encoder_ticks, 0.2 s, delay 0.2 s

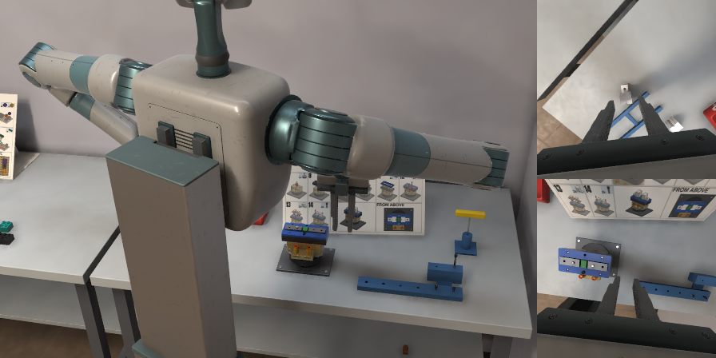R joints 65 31 -95 127 -118 89 74, 404 -92 1000, 0 0 -100, 40 -92 0, 28. L joints 64 85 -126 134 36 -52 -33, 230 436 914, 0 0 -100, 98 -21 0, 52. Torso joints 931. Base. Camera -837 -801 2019, 68 52 -52, 59 -81 -4
2789,2395,962,3495,703,3061,2895,28,2773,3013,617,3570,2460,1454,1677,52,931,0,0,2048

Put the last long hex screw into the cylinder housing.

2808,2556,958,3446,724,2970,2705,28,2773,3014,617,3569,2461,1454,1675,52,931,0,0,2048
